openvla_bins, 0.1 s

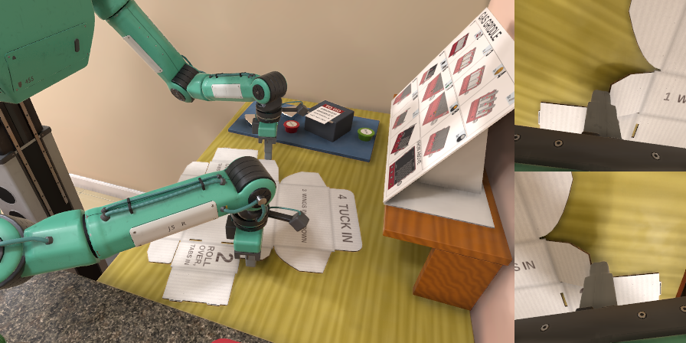R -13 182 701, 0 78 63, -10 62 -78, 0. L 32 -48 999, 1 80 60, -10 59 -80, 0. Base. Camera 617, 0 -79 -61

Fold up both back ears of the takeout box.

128 129 126 128 128 128 0 128 126 130 127 128 128 0 128 128 128
